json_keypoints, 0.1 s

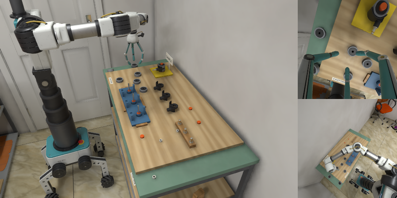R 568 88 117, 0 -1 -100, -17 -98 1, 62, tips 0 -37 199, 32 19 200, -32 18 199. Base. Camera 213 -1235 782, 26 77 -59, 94 -34 -3
{"arm": {"points": [568.0, 88.9, 237.1, 575.1, 128.5, 116.9, 560.8, 48.1, 117.3], "thumb": [0.0, -37.4, 199.3], "index": [32.1, 18.7, 199.5], "middle": [-32.3, 18.3, 199.5]}, "base": [0.0, 0.0, 0.000]}

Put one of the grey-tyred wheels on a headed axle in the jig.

{"arm": {"points": [568.1, 88.2, 237.2, 575.2, 128.2, 117.0, 560.8, 47.4, 117.3], "thumb": [0.0, -37.5, 199.4], "index": [32.2, 18.9, 199.6], "middle": [-32.5, 18.4, 199.5]}, "base": [10.1, 54.5, -0.018]}
